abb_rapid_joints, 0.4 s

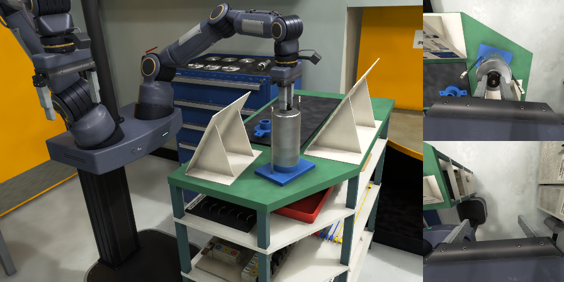R joints 11 -3 -5 90 -19 87 -16, 343 -402 1217, 0 0 -100, 0 -100 0, 110. L joints -1 57 32 47 -45 89 -161, 630 123 1084, 0 0 -100, -11 -99 0, 27. Torso joints 588. Base. Camera 1024 -864 1453, -52 75 -42, 84 54 -7
T_ROB_R: MoveAbsJ [11.4,-3.2,-5.0,90.4,-19.5,87.1,-16.2], vmax, fine, tool0;
T_ROB_R: g_MoveTo 110.0;
T_ROB_L: MoveAbsJ [-1.2,57.5,31.8,46.9,-45.1,89.2,-160.7], vmax, fine, tool0;
T_ROB_L: g_MoveTo 26.8;
Set_torso [587.8];
Set_base [0.0,0.0,0.0];

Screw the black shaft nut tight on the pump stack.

T_ROB_L: MoveAbsJ [-1.2,57.5,31.8,46.9,-45.1,89.3,-160.6], vmax, fine, tool0;
T_ROB_L: g_MoveTo 41.8;
